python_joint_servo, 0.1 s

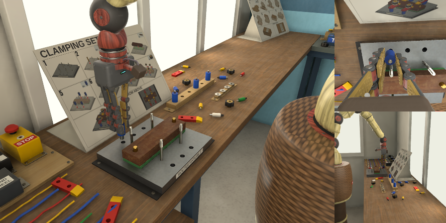R joints -29 15 34 94 0 36 23, 508 260 87, 1 0 -100, 11 -99 0, 20. Torso joints 263. Base. Camera 7 630 460, 59 -65 -49, -75 -67 -1
arm.servo_j([-0.499, 0.266, 0.599, 1.633, -0.006, 0.634, 0.397])
arm.gripper.move(0.020)
torso.move(0.263)
base.move(0.000, 0.000, 0.000)

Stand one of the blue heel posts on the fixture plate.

arm.servo_j([-0.496, 0.264, 0.600, 1.636, -0.006, 0.633, 0.394])
arm.gripper.move(0.010)
